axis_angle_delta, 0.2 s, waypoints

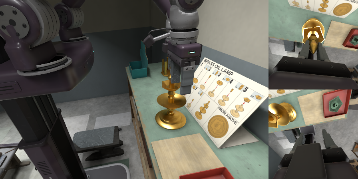R 424 -228 346, 1 0 -100, -1 -100 0, 62. L 496 3 303, 1 0 -100, 0 -100 0, 29. Base. Camera 249 -589 553, 9 87 -49, 99 -15 -8

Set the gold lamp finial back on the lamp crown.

right position: 0.0 0.0 0.0; rotation: 0.38 -0.92 0.04 0.1
left position: 0.0 0.0 -0.1; rotation: 0.00 0.01 -1.00 10.7; gripper: 0.0
base: 0.0 0.0 0.0
